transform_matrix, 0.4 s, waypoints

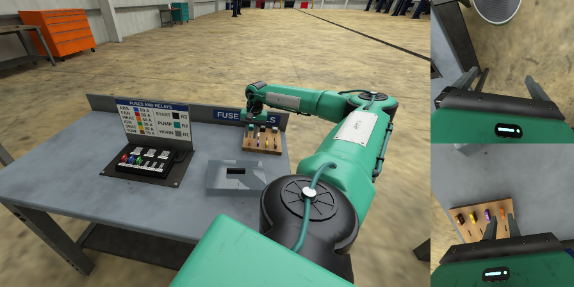R 341 -776 75, 1 0 -100, 94 34 1, 24. L 479 147 372, 0 0 -100, 0 100 0, 110. Base. Head -58 37. Camera 99 -76 577, 42 -68 -61, -85 -53 0
right matrix: -0.341 0.940 0.006 0.341 0.940 0.341 -0.001 -0.776 -0.003 0.006 -1.000 0.075; gripper: 0.024
left matrix: -1.000 -0.002 -0.001 0.479 -0.002 1.000 0.001 0.147 0.001 0.001 -1.000 0.372; gripper: 0.110
base: 0.000 0.000 0.000
head: -1.016 0.649

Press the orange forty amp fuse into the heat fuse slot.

right matrix: -0.341 0.940 0.006 0.340 0.940 0.341 -0.001 -0.776 -0.003 0.005 -1.000 0.039
left matrix: -1.000 -0.002 -0.002 0.479 -0.002 1.000 0.001 0.147 0.002 0.001 -1.000 0.373
